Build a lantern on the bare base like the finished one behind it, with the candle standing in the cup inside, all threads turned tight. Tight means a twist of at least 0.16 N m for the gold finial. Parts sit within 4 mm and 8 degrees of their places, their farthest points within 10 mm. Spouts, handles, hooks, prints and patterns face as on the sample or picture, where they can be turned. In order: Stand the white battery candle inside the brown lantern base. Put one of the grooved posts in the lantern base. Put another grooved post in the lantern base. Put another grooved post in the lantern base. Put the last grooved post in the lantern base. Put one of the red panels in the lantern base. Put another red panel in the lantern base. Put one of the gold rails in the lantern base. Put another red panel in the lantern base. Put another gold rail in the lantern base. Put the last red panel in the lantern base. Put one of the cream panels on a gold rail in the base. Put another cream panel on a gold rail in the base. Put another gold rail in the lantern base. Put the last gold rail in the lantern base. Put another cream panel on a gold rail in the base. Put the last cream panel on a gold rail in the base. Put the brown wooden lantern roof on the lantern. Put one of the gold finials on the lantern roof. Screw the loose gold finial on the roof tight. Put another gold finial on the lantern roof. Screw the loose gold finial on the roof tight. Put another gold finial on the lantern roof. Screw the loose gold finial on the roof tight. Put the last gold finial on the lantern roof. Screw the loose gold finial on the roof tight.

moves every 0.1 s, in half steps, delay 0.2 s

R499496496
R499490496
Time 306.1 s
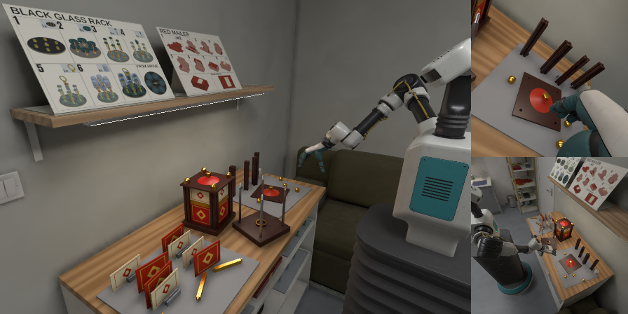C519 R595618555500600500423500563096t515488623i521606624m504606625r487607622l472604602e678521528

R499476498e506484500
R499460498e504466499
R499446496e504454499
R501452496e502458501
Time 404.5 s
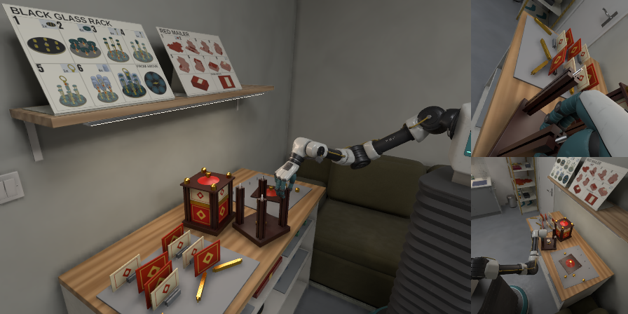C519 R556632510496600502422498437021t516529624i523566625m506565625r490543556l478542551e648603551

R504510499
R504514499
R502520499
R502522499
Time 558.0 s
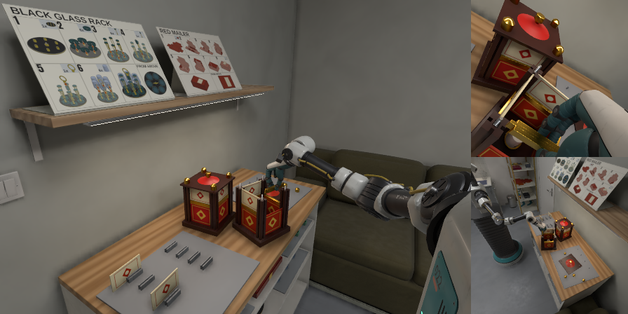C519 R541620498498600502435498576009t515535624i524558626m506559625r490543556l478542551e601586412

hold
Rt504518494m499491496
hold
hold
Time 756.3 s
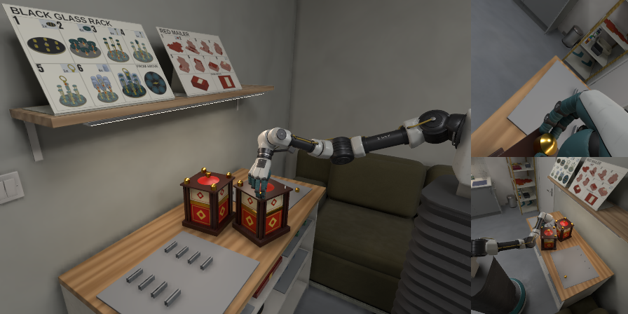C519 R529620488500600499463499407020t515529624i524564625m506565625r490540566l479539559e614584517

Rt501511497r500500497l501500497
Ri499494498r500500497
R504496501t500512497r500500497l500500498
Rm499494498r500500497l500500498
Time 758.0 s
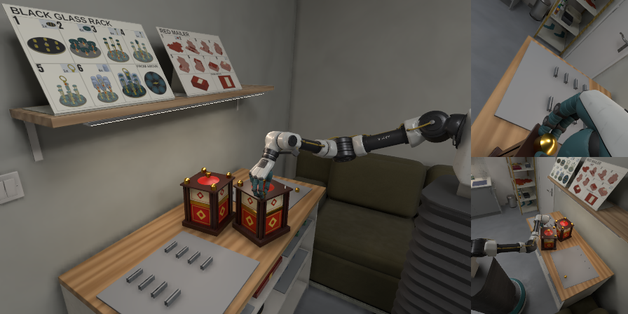C519 R529620488500600500425500434017t516531624i524562625m506564625r490543556l478542551e622587529

R502496501501604502500
R502496501500612500500t499512497
R503496503502616499500
R503496503502618499500
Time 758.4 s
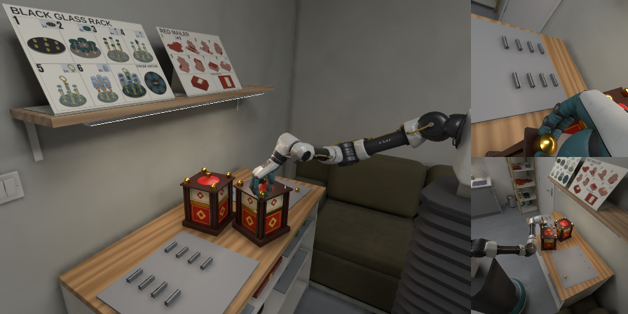C519 R529620488500600499400499494017t516531624i524562625m506564625r490543556l478542551e624597520

R505496503504616499500
R505496503504614499500
R505496505504612499500
R507496504504602501500
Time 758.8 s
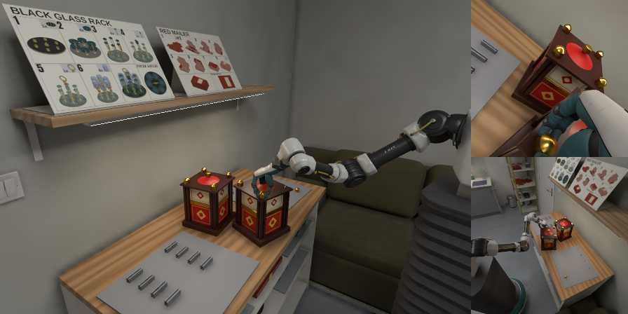C519 R528620488500600499426501567017t516530624i524562625m506563625r490543556l478542551e618602492

R507496504502590501500
R507496504502576499500t500508498i499496499m500497499
R507496504502556499500t500501500i500499500m500499500
R507496504502532499500t500498500i500502500m500502500
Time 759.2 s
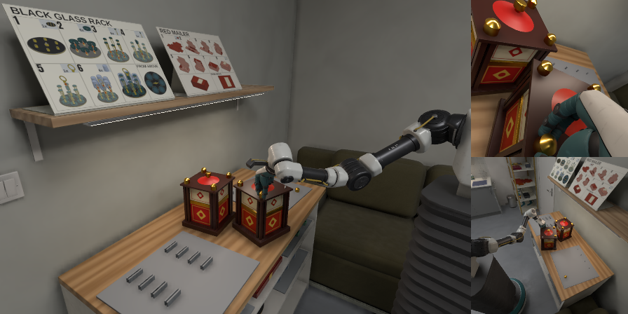C519 R528620488500600500484500599017t516530624i524561625m506563625r490543556l478542551e610589475

R507496502500502500500t500497500i500504500m500504500
R505496503498472501500t500497500i500504500m500505500
R503498503498446501500m500503500
R502498501500428500500
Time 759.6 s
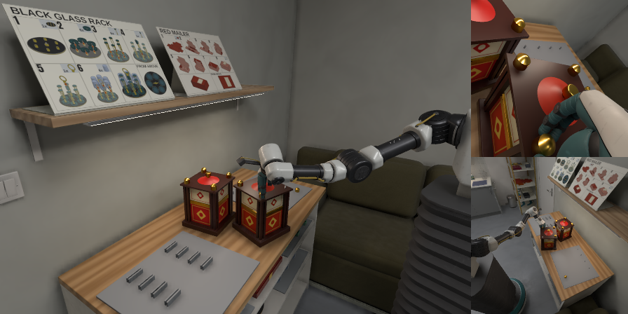C519 R529620488500600501500499600024t516526625i524565625m506566625r490543556l478542551e609586473

R502496501500410500500
R502496501500398500500i500502500r500499504l500499503
R504496501501390502500t499500500
R504496499498386501500m500501500r500498507l501498506
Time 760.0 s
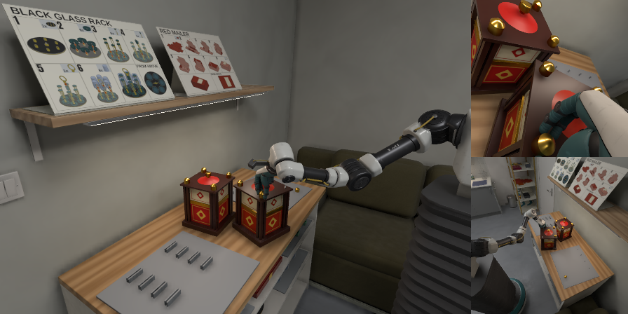C519 R529620488500600500450500586027t516525625i524567626m506568625r490543556l478542551e617601488

R504494499498382501500l500499503
R501494498498384501500r500501503l500500503
R503494497498386501500r500500502l500500502
R503494497498388499500r500500502
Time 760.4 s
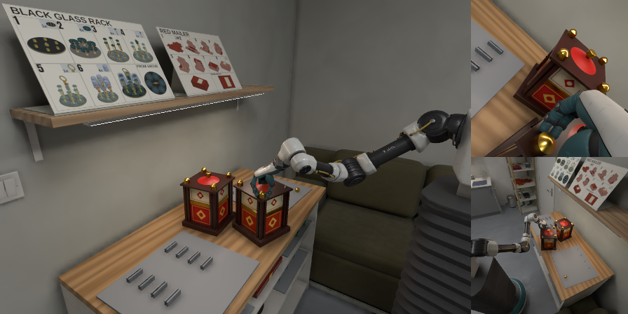C519 R529621489500600501403500526028t515525625i524568626m506569625r490541563l478540556e623600515

R502494499498398499500r500499502
R500494500496408501500l501500501
R498494501496414501500t500506500i499494500m500496500l501499502
R499494502498414501500
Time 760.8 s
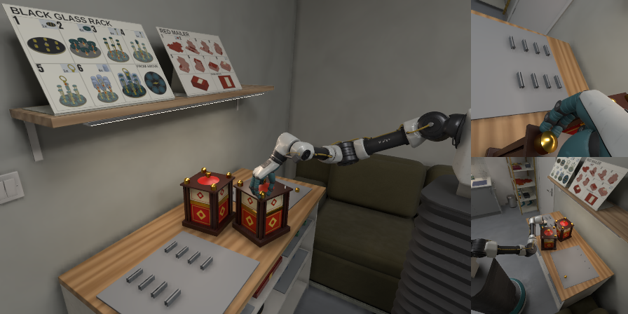C519 R529621488500600501411501454029t515525625i524569626m506569625r490541565l478540558e623587530

R500496500498418501500t500506500i500494500m500495500
R503496497498434501500t500501499i500497499m500499500
R503496497500456500500t500506498i499495498m500499499r500500499l500500499
R504496501500488500500t501511497i499494498m500497499r500500497l500500497
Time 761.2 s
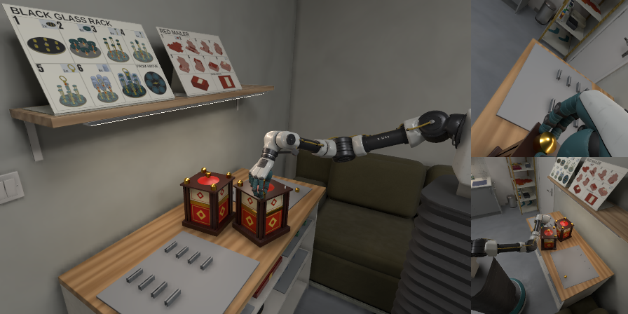C519 R529620488500600499449499414020t515530625i524565626m506565625r490541566l479539560e616585521

R504494501500518500500t500507498i499496499m500499499l501500497
R505494503502550501500r500500497
R504496501502572501500t501508498i499495499m500498499r500500497l501500497
R504494499501584502500t502509498m500497499
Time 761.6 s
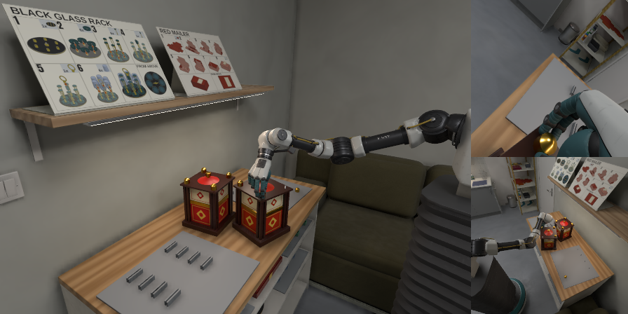C519 R529620488500600499452500412019t515530624i524564626m506565625r490540563l479539557e617585523

R504494499498586501500t502510498i499493498m500496499r500500497l500500498
R504496499498588501500t502508498r500500497l500500498
R501496498500598500500l500501498
R501496498500608500500r500501498l500501498
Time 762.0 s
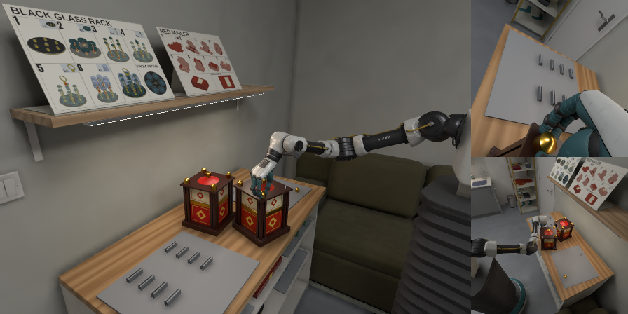C519 R529620488500600500413500451018t515531624i524565626m506565625r491540560l479539554e624588530

R502496499500614500500t502509497
R502496501502616501500t502511497r499501498l500501499
R502496501502616499500t502513496i499493498m500496498r499501499
R502496499502616499500t501514496i499493498l500501499
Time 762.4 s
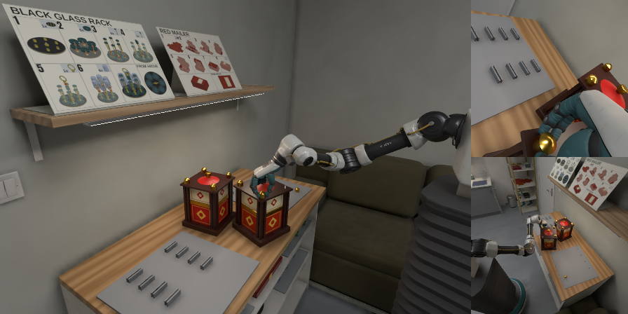C519 R529620488500600499402500521018t515531624i524564625m506564624r491541558l479540552e622602511

R502496501502616499500m500497499r500502499l500501499
R502496501504612499500
R502494501501598498500
R503494503501586498500t502513496
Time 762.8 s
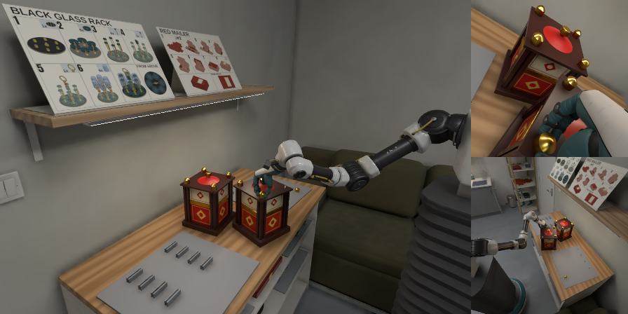C519 R529620488499600499446500584018t515530624i524563625m506563624r490543556l478541551e615599484

R503494503502566499500t502506499i499497500m500499500
R505494503502548499500t501500500i500501500m500501500
R505496503500528500500t501498500i500503500m500503500
R505496503500512500500t501497500i500505500m500504500
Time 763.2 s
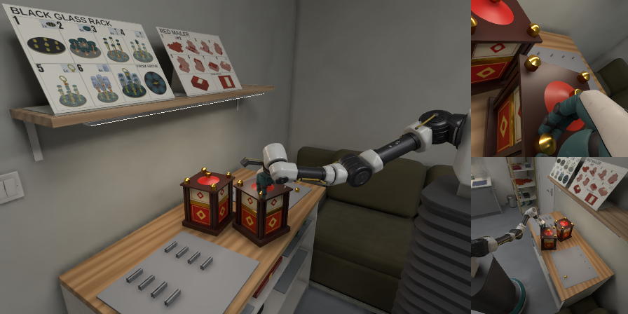C519 R529620488500600501497499600019t514529624i524563626m506563624r490543556l478542551e608584472

Rm500502500
hold
hold
hold
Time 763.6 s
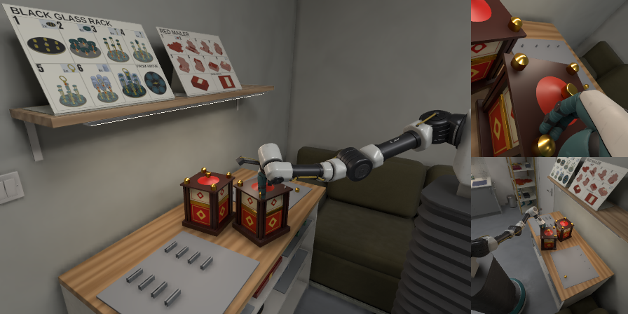C519 R529620488500600501506499600027t514525625i524568626m506567624r490543556l478542551e608581471

R506496500500488500500
R504496501500474500500
R504496501500452500500t501500500m500501500r500499502l500499501
R504496501498434501500
R504496501500416500500l501499502
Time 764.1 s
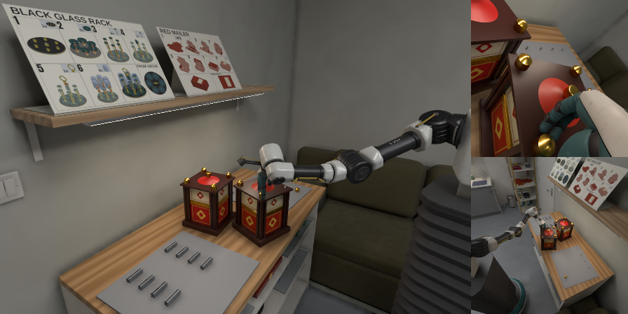C519 R529620488500600501494499600027t514525625i524568626m506567624r490543556l478542551e610589475

R504496501500402500500r500500502l501498503
R504496499500390500500m500501501r500497504l501499505
R504496499498386501500r500498506
R502494499498384501500l500499503
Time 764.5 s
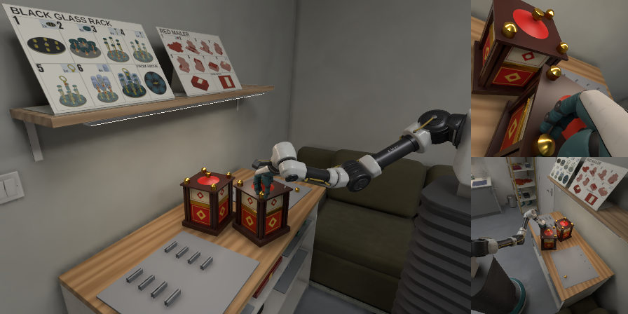C519 R529620488500600501439500579027t515525625i524568626m506567624r490542559l479539554e618602492

R504494499498384501500r500501503l500500502
R503494497498384501500r500500502l500500502
R503494497498388501500r500500502
R501494498498396501500
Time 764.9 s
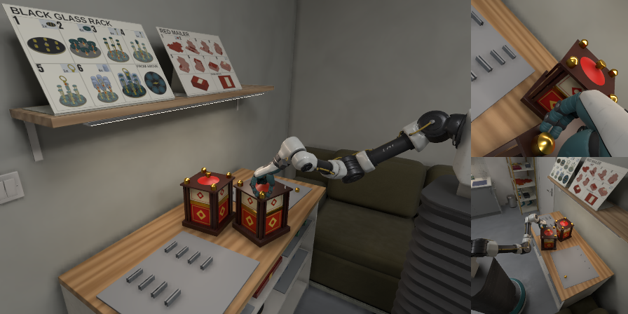C519 R529621489500600501401500512028t515525625i524568626m506568625r490540564l479539558e624598520

R499494498498406501500
R500494500498412499500t500504500i499495500m500496500l500500501
R498494501498414499500t500506500i499494500m500499500
R501494502498414501500i500494500
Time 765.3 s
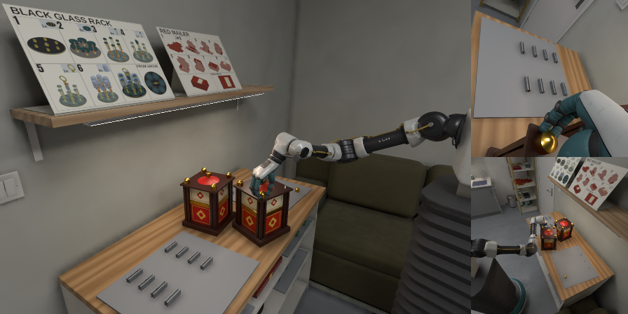C519 R529621488500600501416500445028t515525625i524568626m506568625r490540566l478539559e622587530

R502496499498428501500t500505500i500499500m500501500
R504496499498450501500t500503499i500495498m500497499
R506496498500480500500t500508497i499492497m500494498r500500498l501500498
R506496498500508500500t501513495i499490497m500493497r500500497
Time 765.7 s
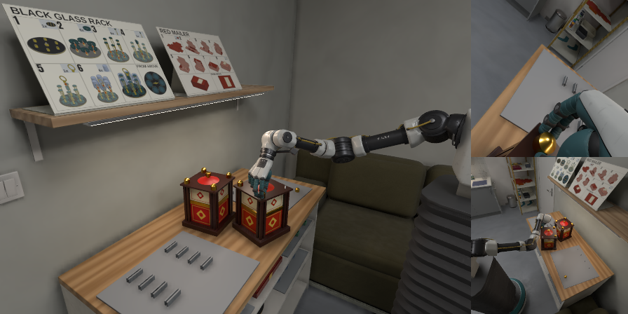C519 R529620488500600499455500411021t515530625i524566626m506567625r490540566l478539560e615585519

R504494501502540499500t501514496r500500497l501500497
R505494503502568501500t502511497i499495499m500497499r500500497
R504494501501582502500t502509498r500500497l501500497
R504494499499586502500i498494498r500500497
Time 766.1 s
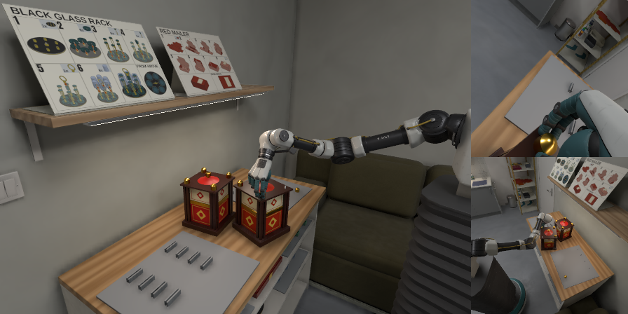C519 R529621488501600500445500416018t515531624i525563625m507565624r490540563l479539557e619586525

R502494499498586501500t502511497i498492498m499494499r500500497l500500498
R502496499500594500500m499494498r500500497l500500498
R502496499502604499500t502512496l500500498
R502496499502612501500i498491497r500501498l500501498
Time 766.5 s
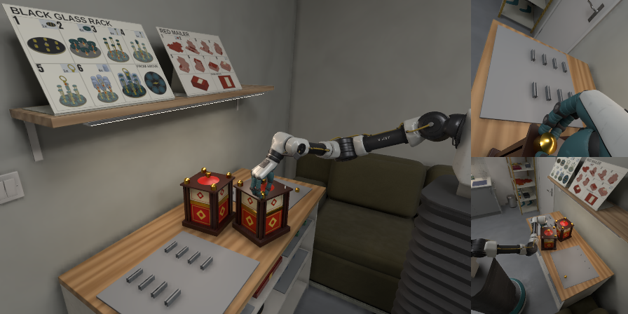C519 R529620488500600499408500461018t515531624i524564626m506564625r491540560l479539554e624590529

R502494501502616501500t501513496
R502494501502616499500
R503494503502616499500t500513496i498492498r499501499l500501499
R503494503502616501500
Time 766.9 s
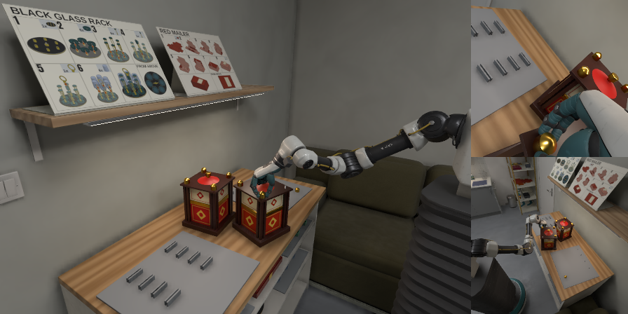C519 R529621488500600499406500535017t516531624i524564625m506563624r491541557l479540552e621603505

R503494503502612501500
R505494503502602499500m500497499r500502499l500501499
R505494505502590499500
R505494505502574499500t500508498i499496499m500498500r500501500
